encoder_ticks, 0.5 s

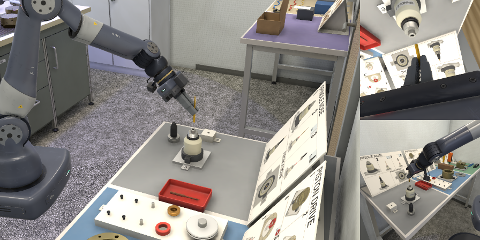R joints -34 27 91 -53 41 82, 564 195 1027, 69 -17 -71, 23 97 0, 5. Torso joints 477. Camera 672 -915 1593, -12 87 -48, 99 14 1
1667,2353,3087,1450,2511,2978,5,477

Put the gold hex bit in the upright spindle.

1669,2366,3104,1422,2493,3014,0,477
